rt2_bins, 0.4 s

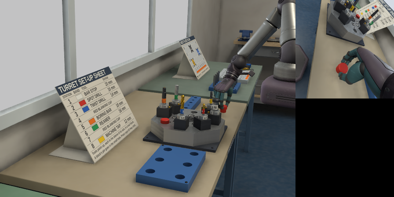R 372 -100 54, 0 1 -100, 33 94 1, 29, tips 15 24 124, 24 68 125, 6 68 125, -10 40 62, -21 40 55. Base. Camera -185 1636 590, 48 -83 -27, -86 -50 2

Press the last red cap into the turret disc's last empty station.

0 145 185 158 128 128 172 218 129 130 127 128 128 128 128 127 128 128 128 127 128 128 126 128 128 128
